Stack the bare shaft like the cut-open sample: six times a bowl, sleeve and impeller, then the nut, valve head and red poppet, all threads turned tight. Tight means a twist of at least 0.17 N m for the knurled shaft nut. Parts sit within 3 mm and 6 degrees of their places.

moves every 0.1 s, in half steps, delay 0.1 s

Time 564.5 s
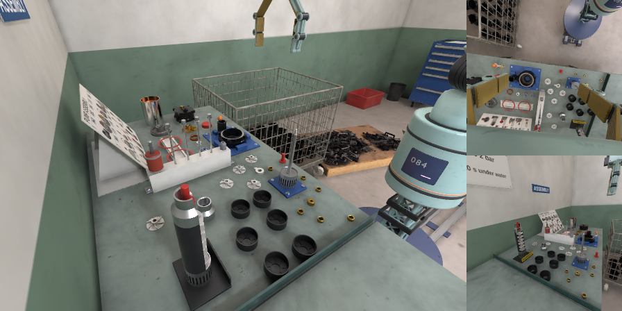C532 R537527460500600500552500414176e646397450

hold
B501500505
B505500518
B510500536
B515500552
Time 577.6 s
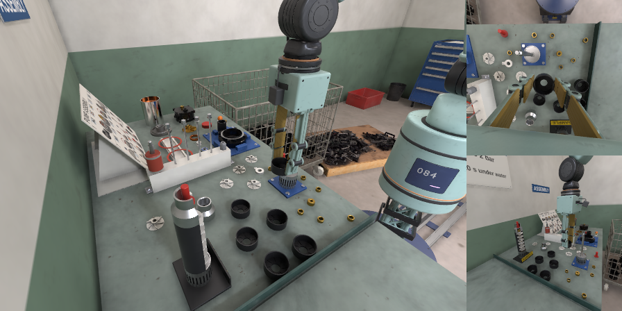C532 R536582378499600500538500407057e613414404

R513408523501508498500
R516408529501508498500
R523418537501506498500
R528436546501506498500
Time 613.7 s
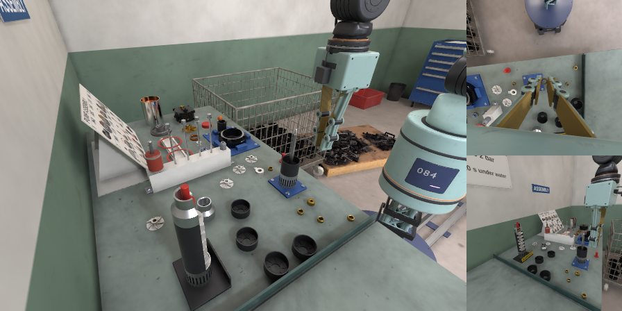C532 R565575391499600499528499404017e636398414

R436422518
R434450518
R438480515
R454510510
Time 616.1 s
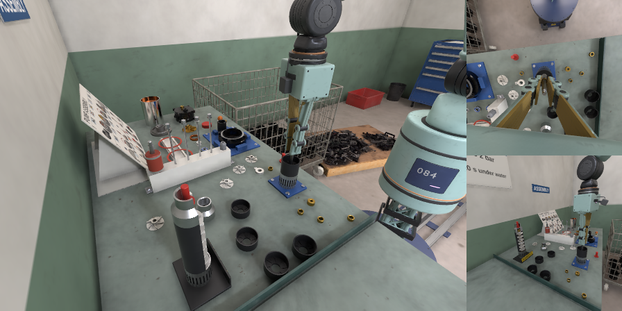C532 R546587396501600500528500404017e617409414

R500518500
hold
hold
R500500500500500500510
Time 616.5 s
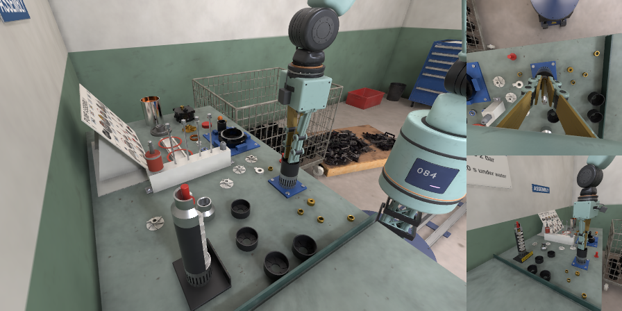C532 R546592396500600500528500404017e613412413

R500500500500500500506
hold
hold
R500498500
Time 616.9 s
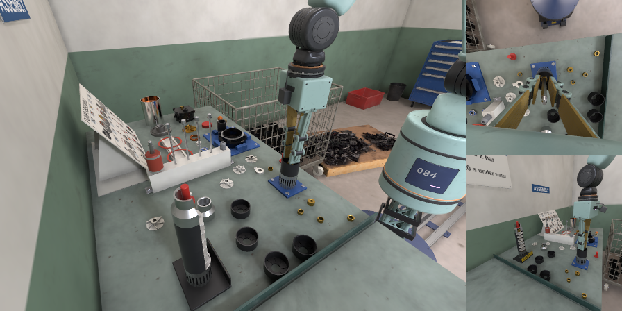C532 R546592396500600500528500404023e613412413

R500478500
R500452500500502500508
R502424501500506500500
R500408500500508500500
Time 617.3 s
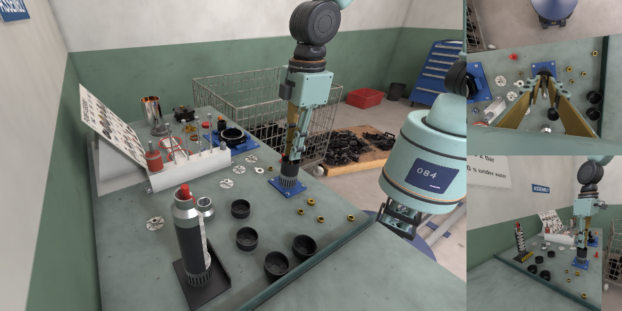C532 R546589396500600500528500404023e617409414

R500398500501510498500
R499402502501510498500
R491422504501508498500
R482446509501506498500
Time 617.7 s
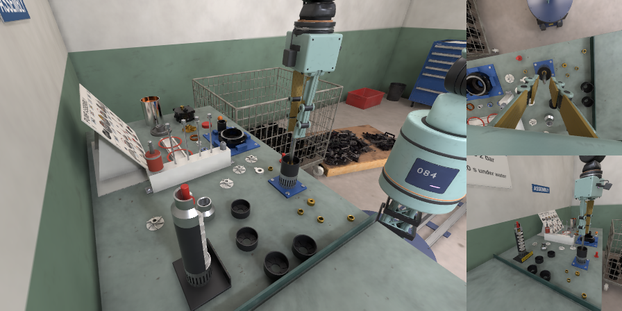C532 R546567396499600500521500402031e630401417

R461482518501508498500
R446512530501508498500
R430542538499510497500
R425560540500512500500
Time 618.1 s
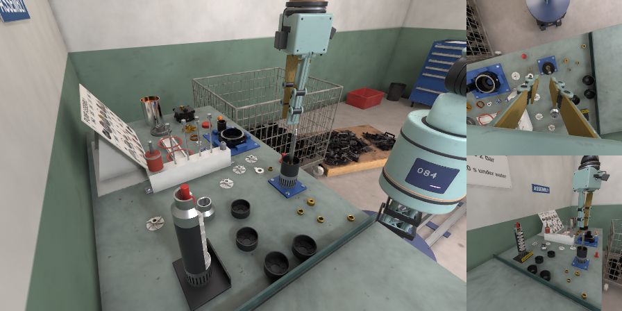C532 R539561400500600500516500401031e629401419

R424572541501512503500
R428576539501510503500
R433578537501512503500
R437584535500512504500
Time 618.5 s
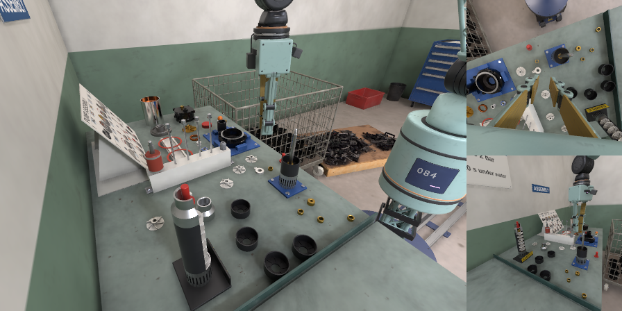C532 R526573407502600500508500400031e610412422

R440588532502512505500
R446590530502512505500
R453590525502510505500
R464584522500510504500
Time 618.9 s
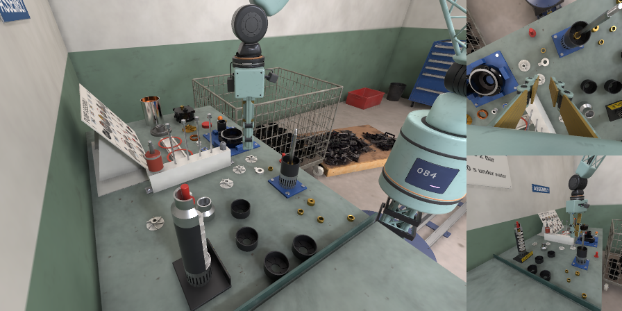C532 R511593415502600500498500400031e594426424

R477568510
R490548506
R497526501
hold
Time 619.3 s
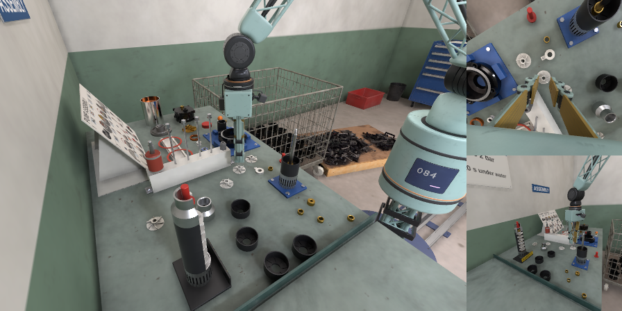C532 R506607418501600499494499400031e584435426

hold
R500500500502500501500
hold
R500500500
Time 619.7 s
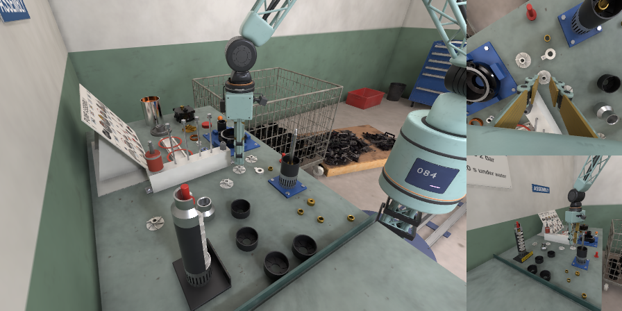C532 R506608418500600500494500400031e584436425

R500502500
R500516500
R500532500
R500538500
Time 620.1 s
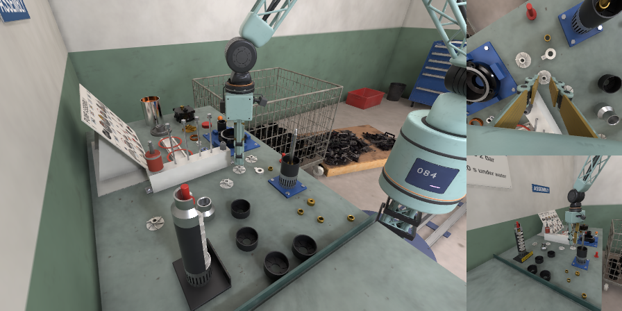C532 R506609418500600500494500400031e583436425

R500534500
R500524500
R500516500
hold
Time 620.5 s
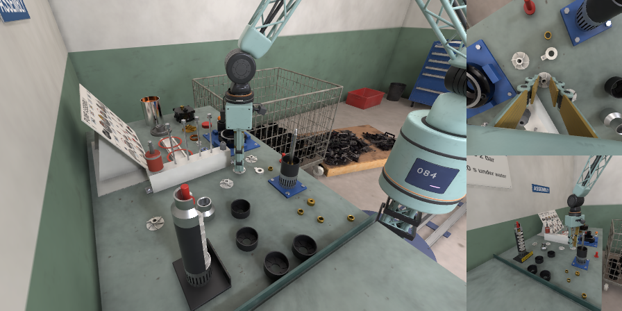C532 R506617418500600500494500400031e580440425

hold
R500500500500500500478
hold
hold
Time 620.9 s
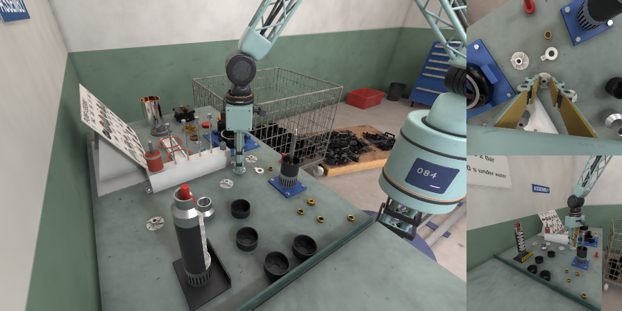C532 R506617418500600500494500400031e579441425

hold
hold
hold
R500496500
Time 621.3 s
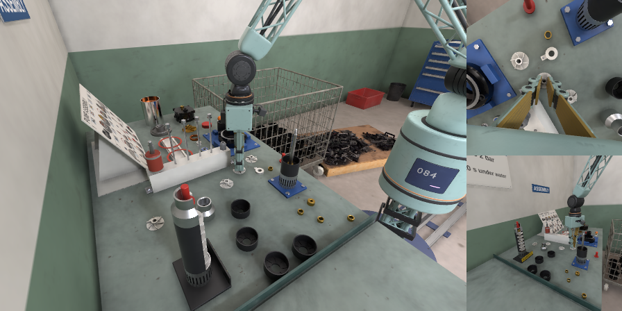C532 R506617418500600500494500400015e579441425

R500478500
R500456500500498500500
R505430498500490500500
R510414494500480500500
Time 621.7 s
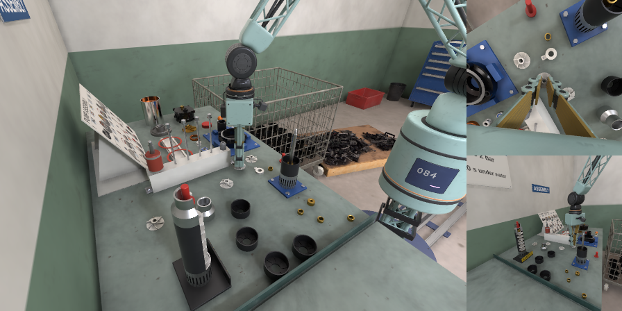C532 R506611418500600500495500400015e582438425

R522404489501474498500
R529404484501474498500
R538406479499472497500
R544410476499472497500
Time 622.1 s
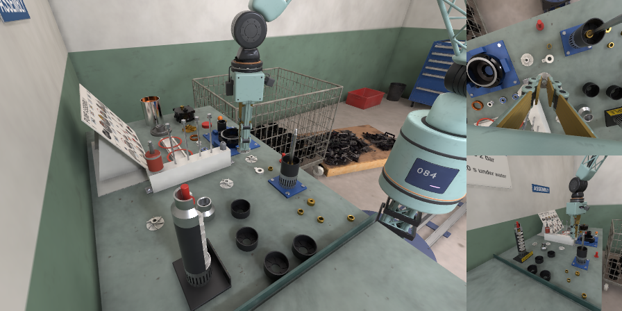C532 R510591416498600500514500401015e594425424

R551416472499472497500
R557422469500472496500
R563426465500472496500
R567430463500472496500
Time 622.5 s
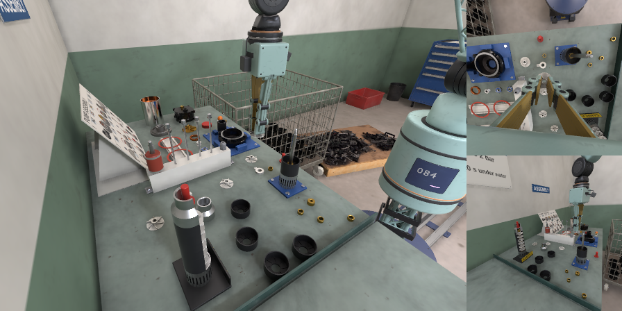C532 R522573410498600500534501406015e610413423

R573438459500472496500
R579446458500472496500
R575462460500476496500
R569478464499478497500
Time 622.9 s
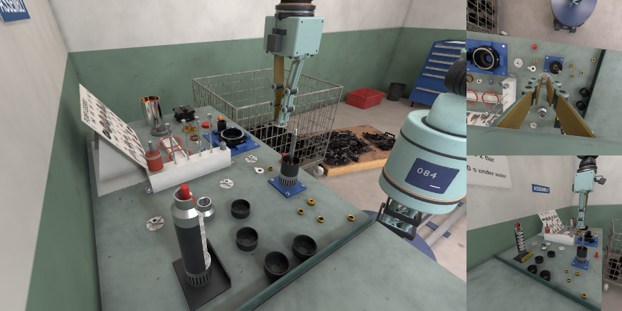C532 R537560401498600500552501415015e627402420

R548502473
R529516484498496495500
R510518494
hold
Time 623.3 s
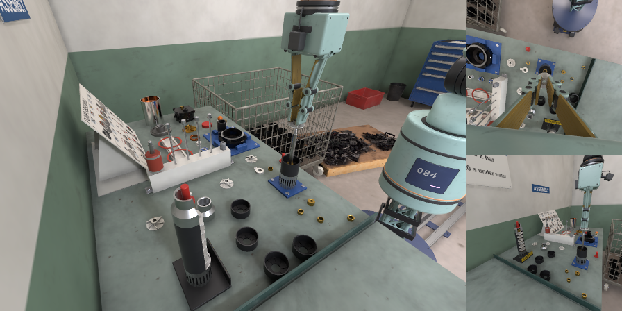C532 R546560396499600500559501419015e634399418

R500502500500500500500
R500500500
hold
hold
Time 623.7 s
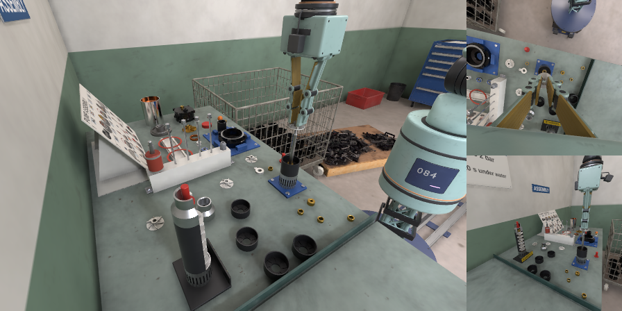C532 R546561396500600500559500419015e633399418

R501510498
R503520499
R500526500
R500524500
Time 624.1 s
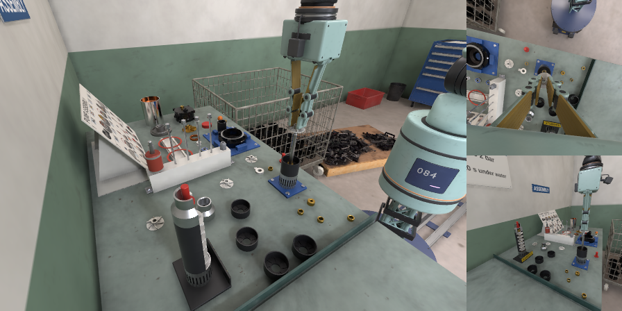C532 R546563396500600500559500419015e632400417

R500522500
R500524500
R500526500
R500532500
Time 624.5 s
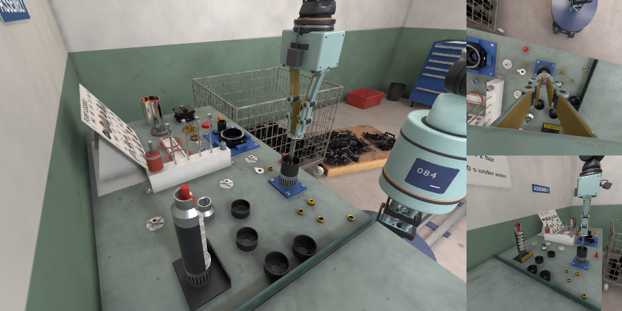C532 R546569396500600500559500419015e629402417

R500546500
R500562500
R500576500
R500576500
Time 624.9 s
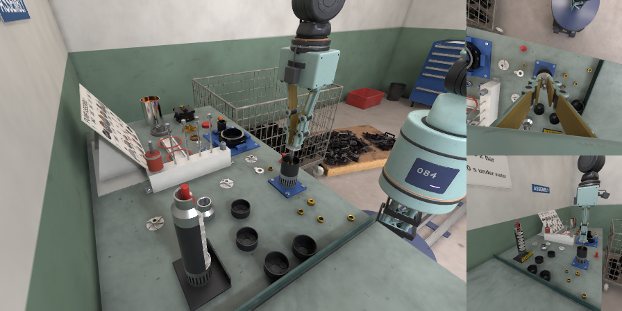C532 R546580396500600500559500419016e623405415

R500564500
R501544498499500502510
R500520500499500502506
R500506500
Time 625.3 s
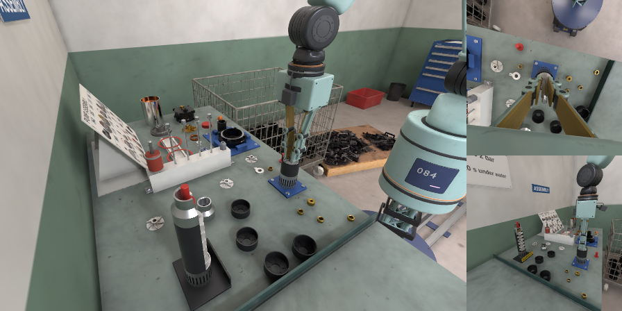C532 R546592396500600500559500419018e614411413

hold
R500498500
R500492500
R502486501500500500491
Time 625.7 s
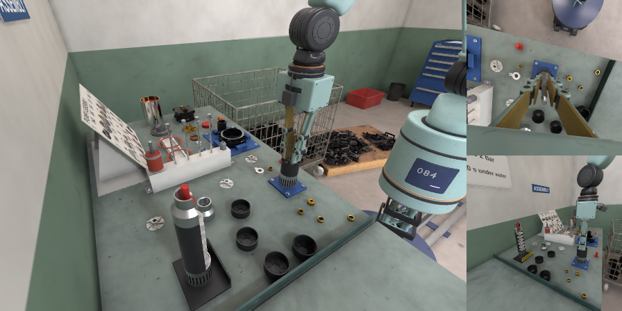C532 R546592396500600500559500419022e613412413

R502488501
R500496500
R498508499
R498514499
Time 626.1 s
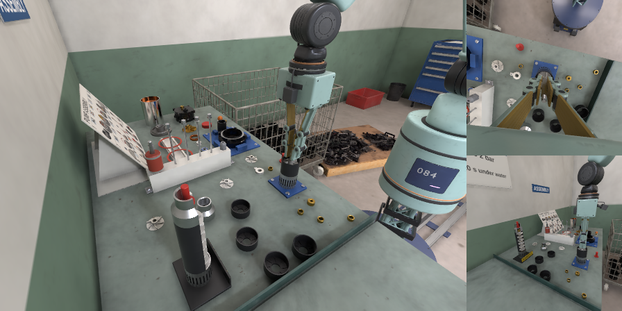C532 R547590396500600500559500419013e615410413

R500516500
R502516501
hold
R500510500
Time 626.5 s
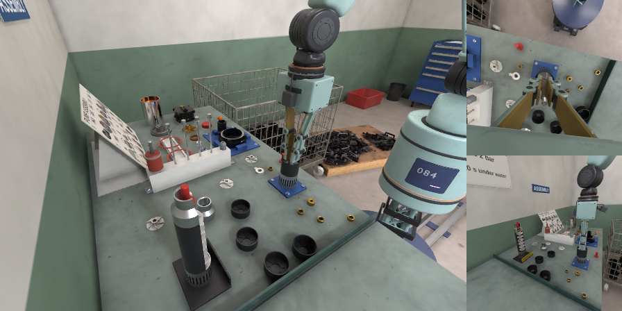C532 R546593396500600500559500419013e613412413

hold
hold
R500488500
R500464500500500500540
R502432501500504500540
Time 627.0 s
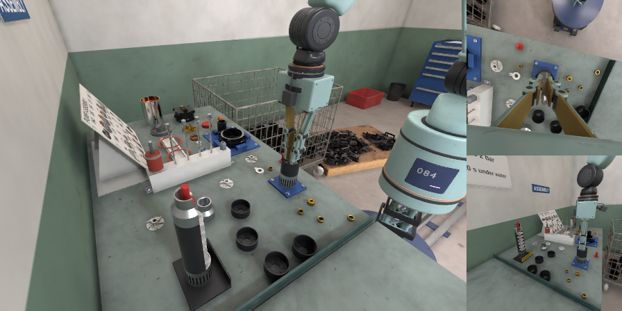C532 R546591396500600500559500419013e614411413

R500412500500506500540
R500404500501508498540
R500404500501510498540
R496414498501510498535
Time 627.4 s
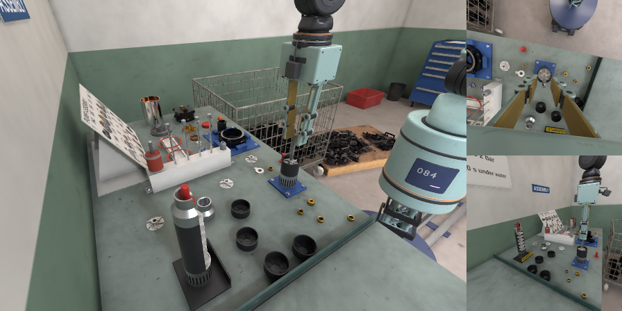C532 R547572396499600500555500416046e625404416

R494430495501508498500
R481460485501506498500
R466488475501506498500
R450518462498508499500
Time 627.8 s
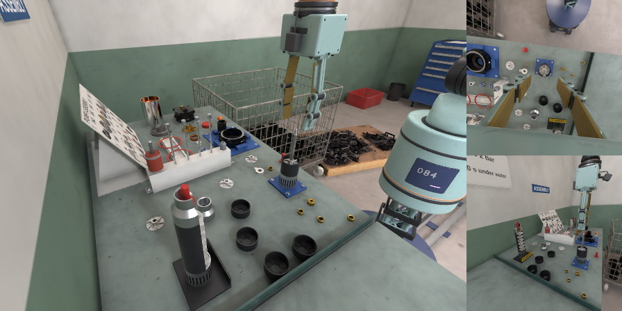C532 R544560394499600500550501413073e633400417

R440540455498508499500
R436556453500510500500
R435564452499510502500
R439568452498510504500
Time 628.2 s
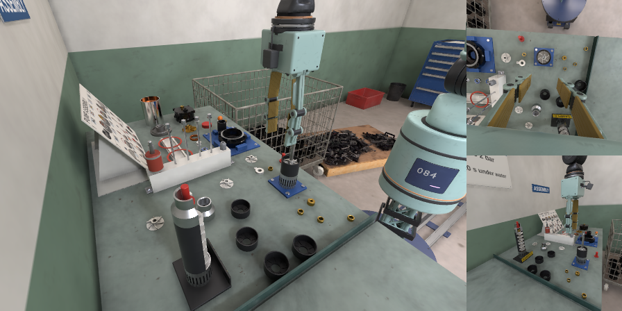C532 R531569385502600501544500410073e620408411

R440570455498510504500
R440574455498512504500
R441576458498512504500
R444578460498510504500
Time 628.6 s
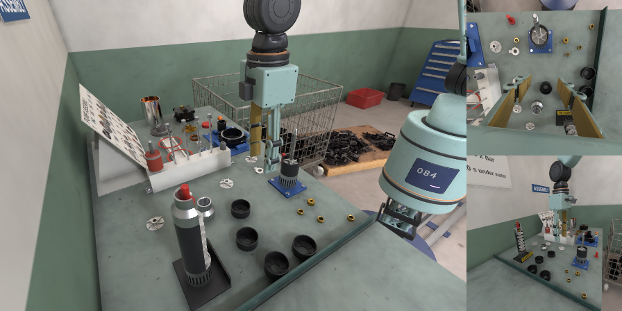C532 R520582377502600501537500407073e604420403

R448580461497510505500
R455578465497510505500
R463572472498508504500
R474558482
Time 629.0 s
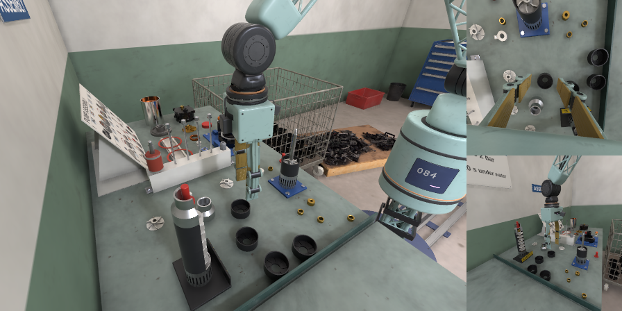C532 R509598369502600501530500405073e591435397

R487542491497502505500
R497520496
R498506499
hold
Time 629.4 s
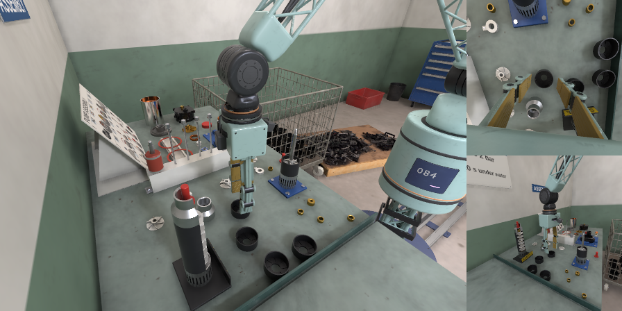C532 R506607366501600500528500404073e586441394

hold
R500516500
R500530500
R500540500
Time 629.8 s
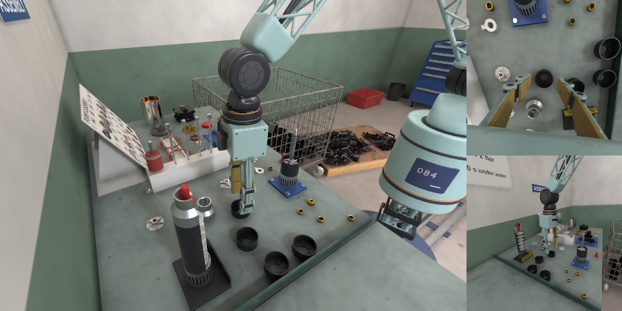C532 R506609366500600500528500404073e585441394

R502532501
R502524501
R500514500
R500506500
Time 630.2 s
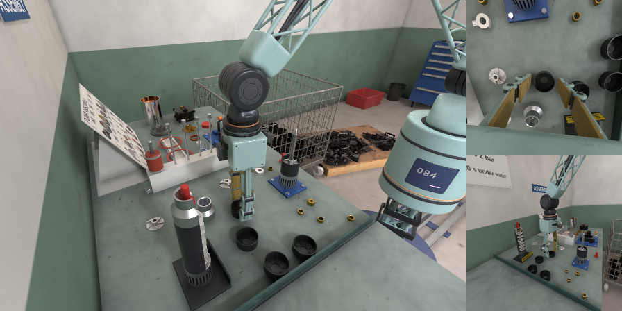C532 R506616366500600500528500404073e582445393

hold
R500500500500500500479
hold
hold
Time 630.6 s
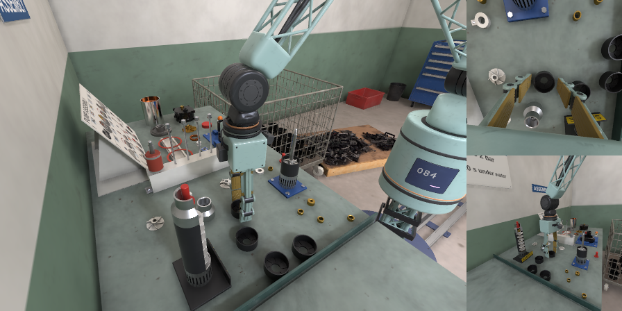C532 R506616366500600500528500404072e582446393

hold
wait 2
R500496500500500500494
R500480500
R502458501
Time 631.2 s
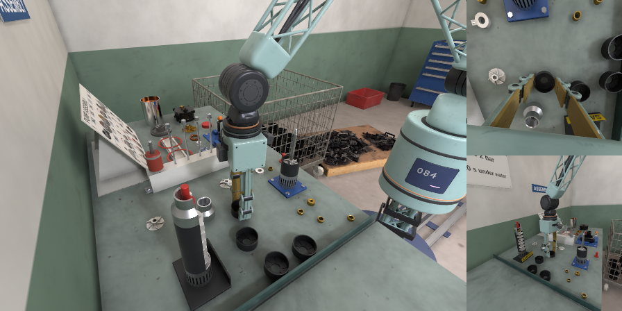C532 R505616366500600500528500404057e582446393

R508434506
R516420513501500498500
R525412517
R531412523
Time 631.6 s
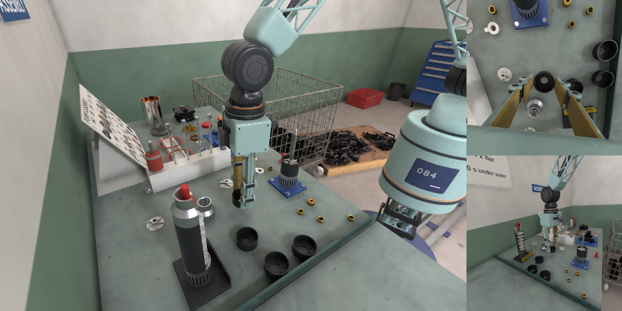C532 R507603367499600499528500404057e589437396

R539414529
R543416534
R548420534
R551424536
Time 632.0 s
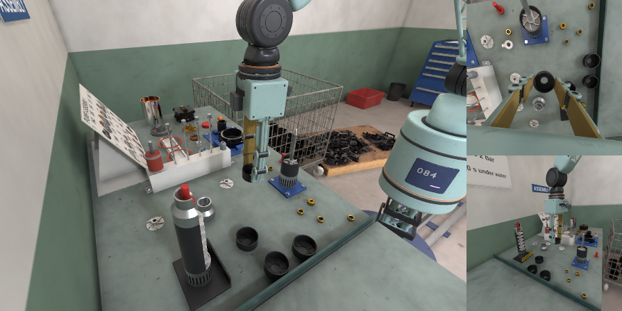C532 R514587372499600499528500404057e601423402

R554426539
R555428542
R556432543
R560436545
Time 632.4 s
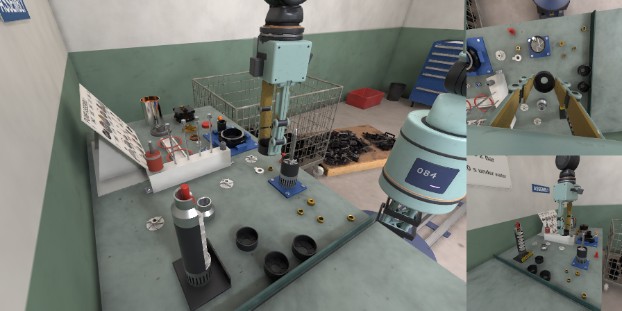C532 R525571380498600499528500404057e616411409

R564444547
R564456547
R556476543
R545496535
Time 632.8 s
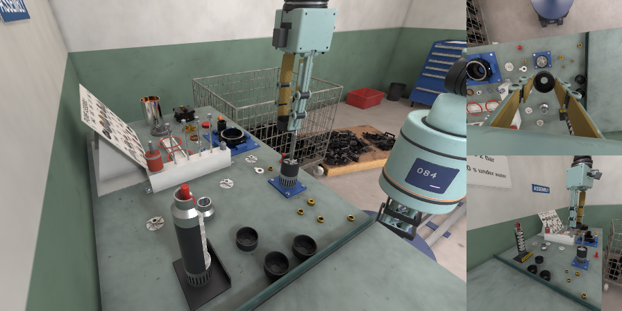C532 R539557391498600499528499404057e631401416

R527516521
R515526510
R504522505
hold
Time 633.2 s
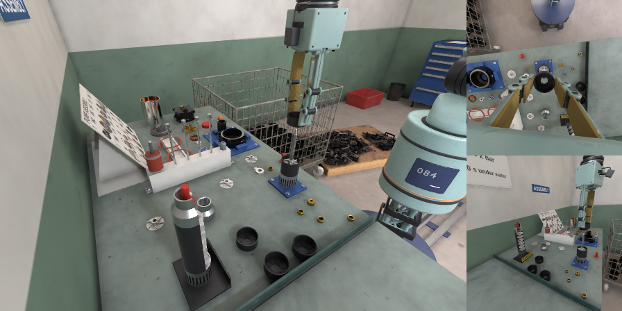C532 R546559396500600499528500404057e635399418

R500500500
hold
R500502500
R500514500
R500530500
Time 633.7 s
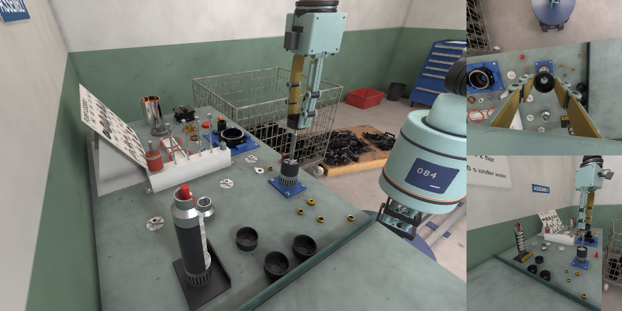C532 R546560396500600500528500404057e634399418

R500548500
R500560500
R500572500
R500576500
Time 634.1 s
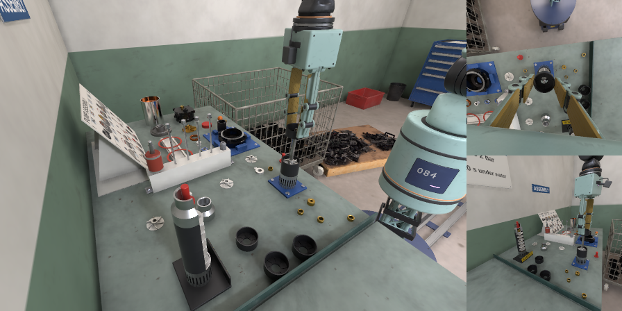C532 R546567396501600500528500404057e628402417

R502572501
R500564500
R500548500
R501532498
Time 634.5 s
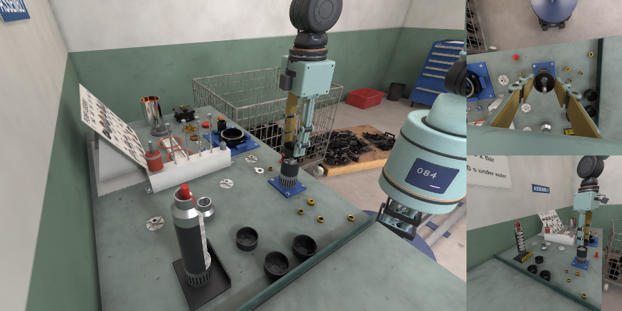C532 R546585396501600500528500404057e618408414

R503518499
R500512500
R500506500
R500502500
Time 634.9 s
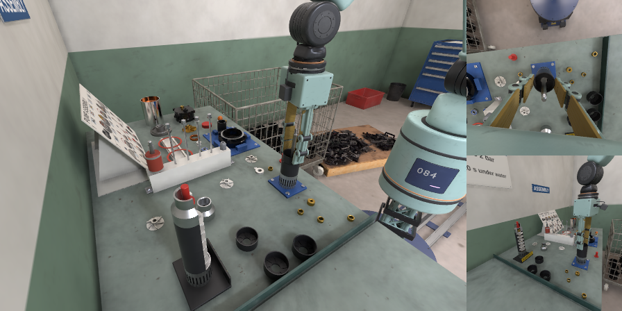C532 R547590396500600500528500404057e615411413

hold
hold
R500502500500500500510
R500502500500500500509
hold
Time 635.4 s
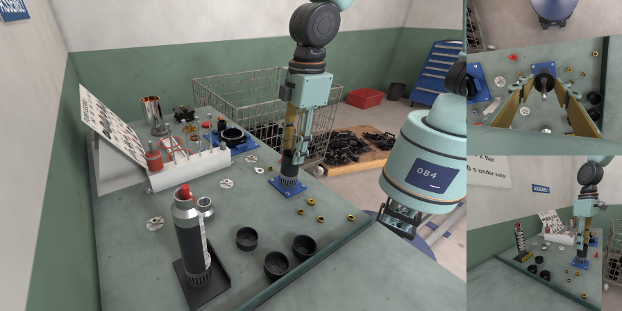C532 R547590396500600500528500404062e615411413

hold
R500488500
R500468500
R500440500500500500464
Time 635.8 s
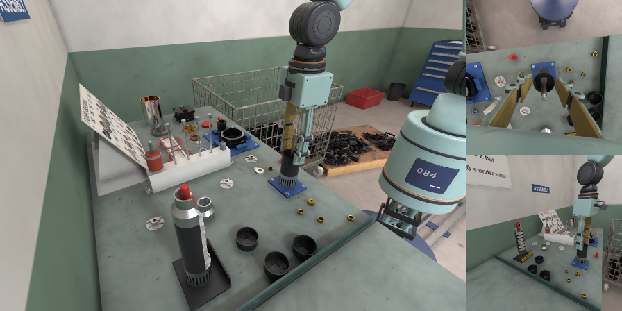C532 R547589396500600500528500404067e615410413

R500420500
R500408500
R500402500
R495404509
